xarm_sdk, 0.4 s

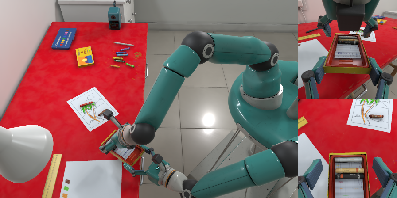R 616 -410 77, 11 -62 -78, -98 -18 0, 96. L 597 -309 58, 16 -97 -18, -99 -16 0, 78. Camera 830 12 843, -44 -47 -76, -73 69 0
right.set_servo_cartesian([615.9, -410.4, 76.9, 180.0, -38.8, -79.6])
right.set_gripper_position(850)
left.set_servo_cartesian([597.3, -309.0, 57.7, 180.0, -79.8, -80.5])
left.set_gripper_position(690)

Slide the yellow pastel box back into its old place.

right.set_servo_cartesian([615.3, -409.7, 71.6, 180.0, -38.8, -79.5])
left.set_servo_cartesian([597.2, -308.9, 58.1, 180.0, -79.9, -80.5])
left.set_gripper_position(638)
